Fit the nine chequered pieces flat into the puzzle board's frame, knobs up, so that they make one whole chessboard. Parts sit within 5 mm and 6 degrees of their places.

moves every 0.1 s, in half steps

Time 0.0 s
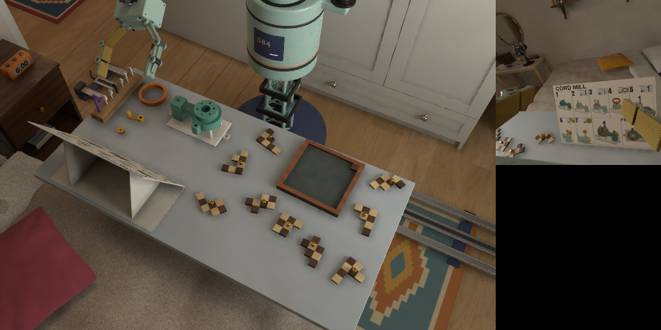C556 R408744493480544413414535538176e438589573

hold
R500496500
R500484500e500484500
R500468500e498468499
R500456500e502456501
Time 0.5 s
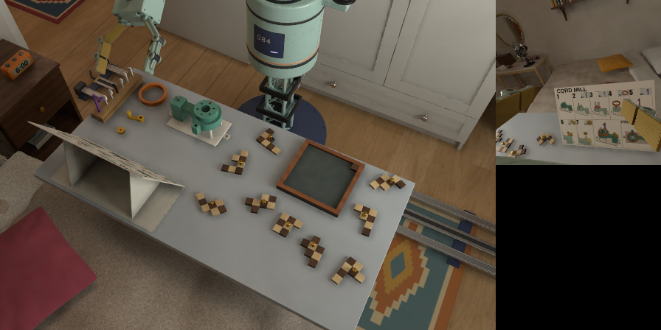C556 R408740493480544413414535538176e439585574

R500448500e511448505
R500452500e507452503
R500456500e504456502
R500460500e500460500
R500462500e496462498
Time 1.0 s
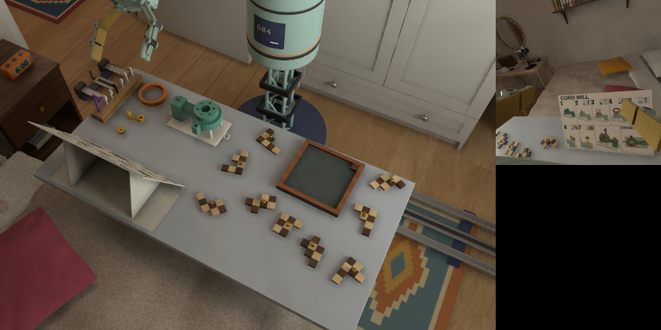C556 R408727493480544413414535538176e440573574

R500460500e498460499
R498462499e498460499
R502460501e498460499
R500466500e491466496
R500480500e485478493
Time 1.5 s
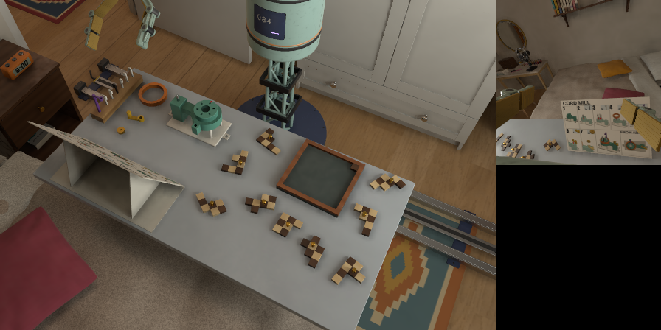C556 R408717493480544413414535538176e440562574

hold
hold
hold
hold
hold
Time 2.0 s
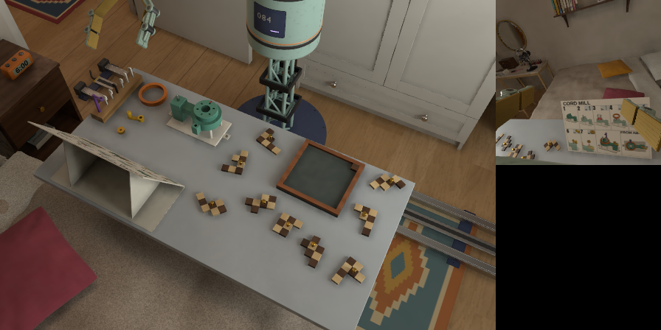C556 R408716493480544413414535538176e438561573

R518504490507490503460
R540510481515478507460
R564522470525466514460
R581534462533454520500
R589542455539446525460
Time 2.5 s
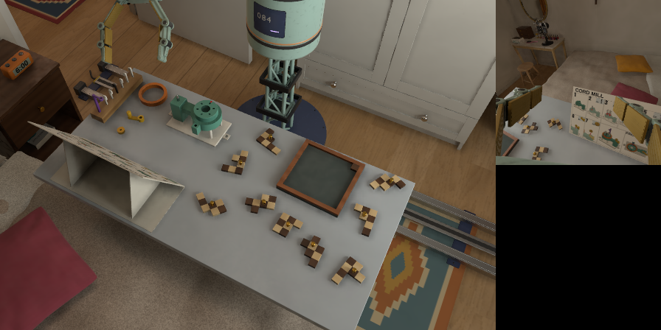C556 R421721487495556417404520520152e446558569

R589546455542442528460
R583548459540442532460
R576548460538446533460
R569548461533450533460
R564548461530452531460
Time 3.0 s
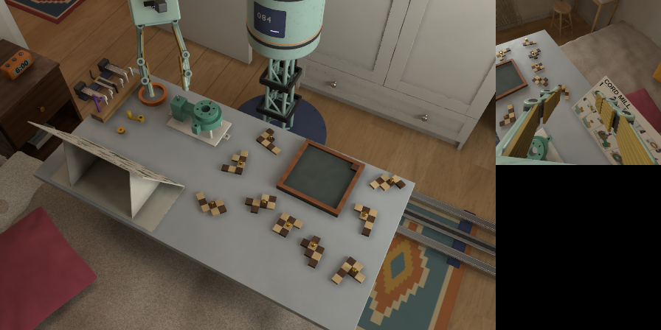C556 R444735475511583446407490466072e463555554

R563548463527452532460
R563548463526452534462
R563550463524454535500
R560550466522456534500
R556546469519456535500
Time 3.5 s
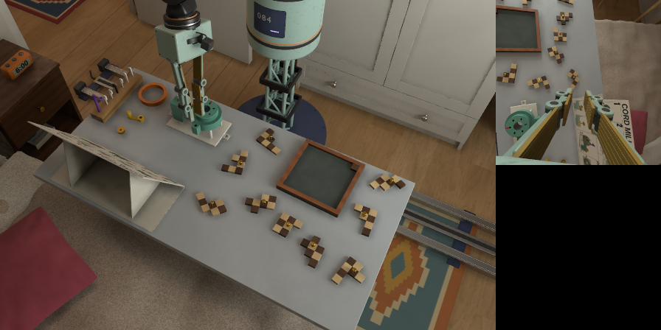C556 R460749465501595468437476426027e479559534

R554544470516456536500
R555550470516452536500
R557552467516450538500
R562558467514446542500
R566560462513444543500
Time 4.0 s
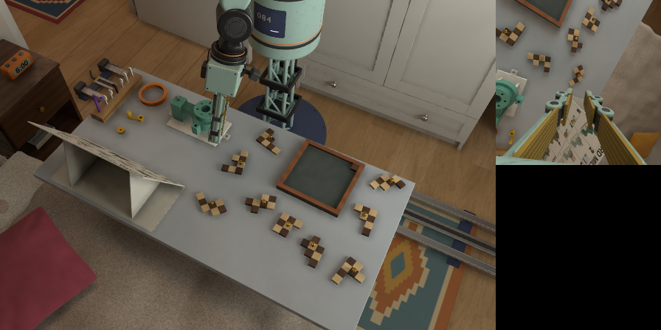C556 R476764456479595478489475404027e499569512

R568568463510442544500
R573580465509440544500
R576588464506438540500
R572594467505442537500
R567598474503446532500
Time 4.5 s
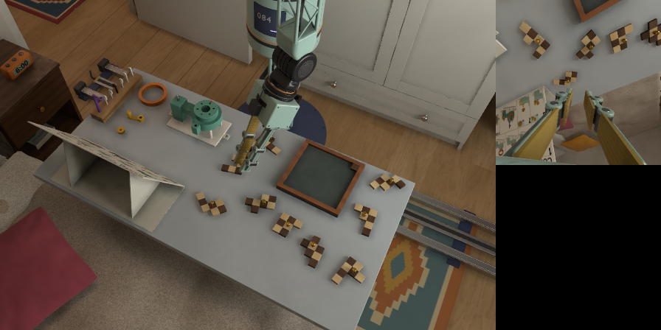C556 R495786446460586468548490413027e526593487

R561598477499450526500
R551600484500458520500
R541596488499468513500
R529588489498478508500
R515572496501490503500
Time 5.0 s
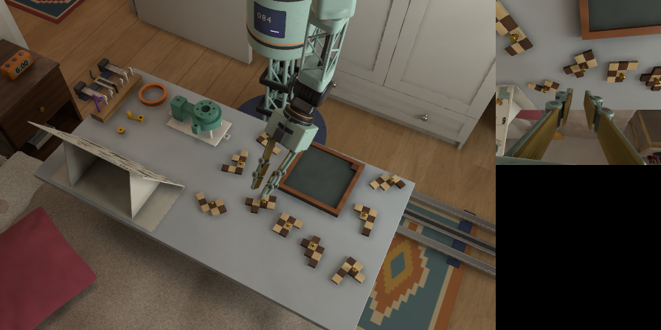C556 R507811441459580456573500432027e542624470

R506554501
R502536501
R499520502
R499508502
hold
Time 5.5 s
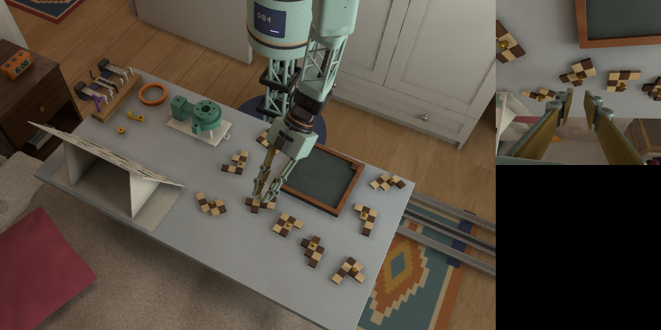C556 R508818441459580456573500432027e543632466

hold
hold
R502512501
R502526501502498501500
R503536499
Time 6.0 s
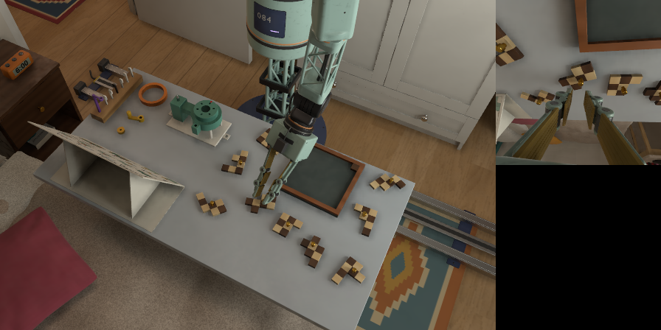C556 R508821442460580456574500433027e543635465

R503538499500500500500
R500534500
R499528502
R500512500
hold
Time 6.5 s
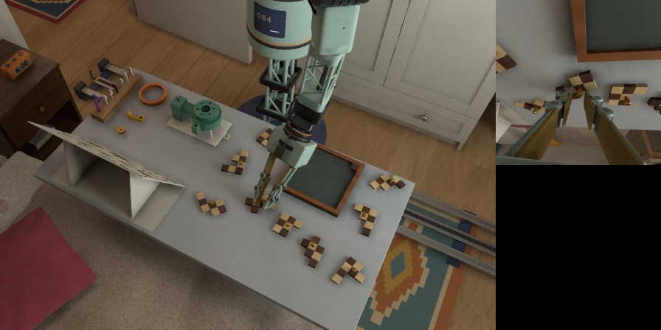C556 R508828441460580456574500432027e544643463

R500500500
hold
R500500500500500500473
hold
hold
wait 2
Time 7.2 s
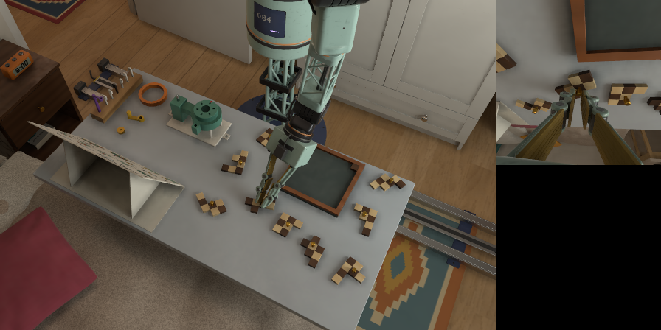C556 R508828441460580456574500432012e544643463

hold
R500498500
R500480500
R502460501500498500500
R507442508501492498500
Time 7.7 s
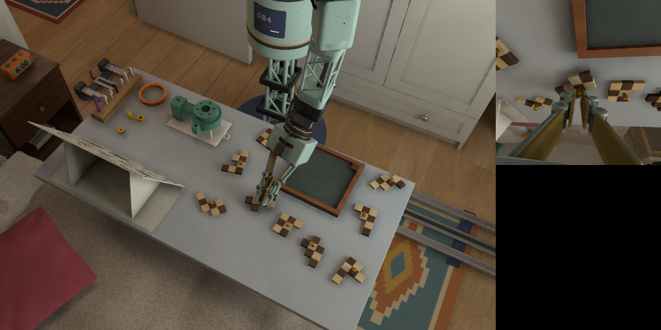C556 R508824442460580456574500433011e544639464

R516438514500482500500
R530448527500468500500
R542464537500454500500
R552480546500444500500
R559492554499436497500
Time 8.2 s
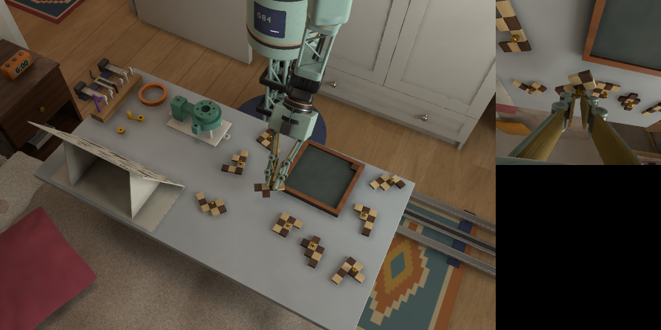C556 R517812450475580446592502460011e541629467

R566498557500430496500
R567502560500426496500
R566504557501426494500
R561508554502432492500
R553516548502438492500
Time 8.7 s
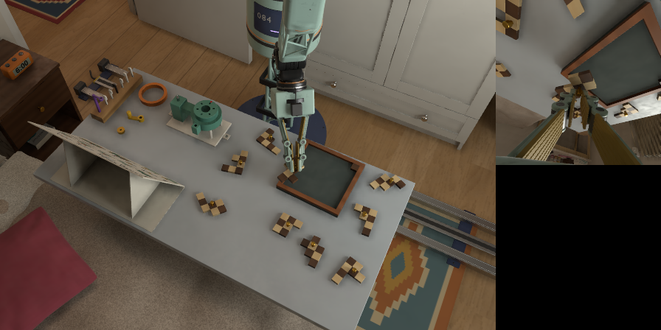C556 R534812465510581442598503521011e526636464

R545522541502448492500
R532534530502460492500
R521542521501472494500
R511538509500484496500
R503526503
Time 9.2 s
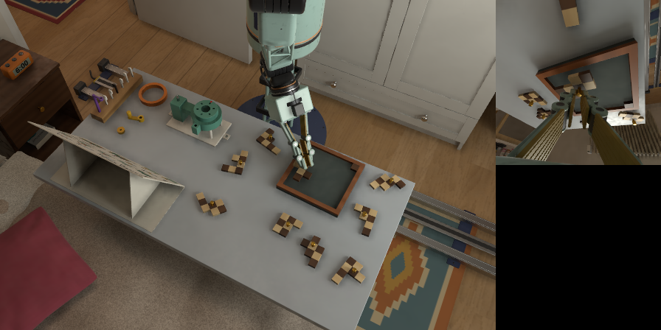C556 R542819472528580448587501549011e513648461

R499512502
hold
R500502500502500501500
R500500500
hold
